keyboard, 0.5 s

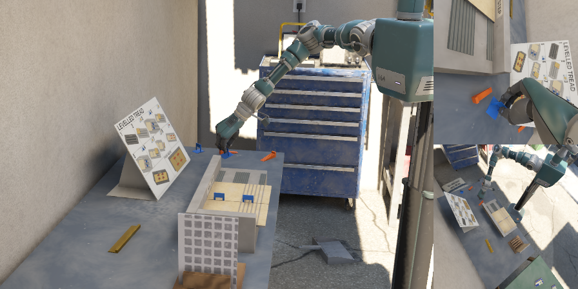R 43 694 2004, -14 90 42, -79 16 -59, 0, tips 15 40 124, 24 53 125, 6 53 125, -9 40 58, -21 40 53. Base. Camera 809, 0 32 95, 100 -1 0

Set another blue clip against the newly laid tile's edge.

> d16 r38 s84 i3 q18 l4 thumb 1 0 1 ring 0 1 -1 little 0 1 -2
